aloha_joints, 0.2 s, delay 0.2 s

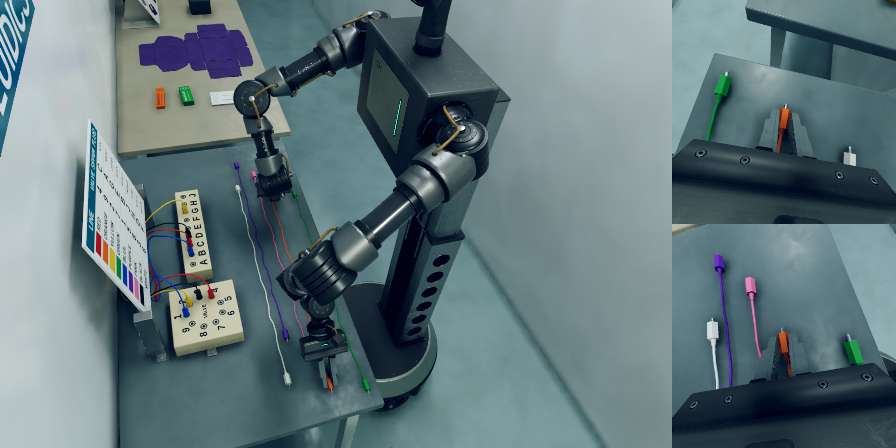R joints 71 -1 -145 89 -76 -12 103, 371 -285 16, -1 -64 -77, -100 1 0, 14. L joints 70 23 -138 92 -77 -30 86, 373 429 17, -1 65 -76, 100 0 -1, 14. Torso joints 921. Base. Camera 596 909 1155, -26 -63 -73, -95 30 8
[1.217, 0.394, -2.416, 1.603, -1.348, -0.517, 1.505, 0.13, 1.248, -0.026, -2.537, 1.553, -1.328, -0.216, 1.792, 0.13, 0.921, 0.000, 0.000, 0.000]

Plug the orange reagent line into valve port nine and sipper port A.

[1.285, 0.441, -2.394, 1.686, -1.330, -0.496, 1.495, 0.00, 1.317, 0.025, -2.497, 1.645, -1.306, -0.226, 1.802, 0.00, 0.922, 0.000, 0.000, 0.000]
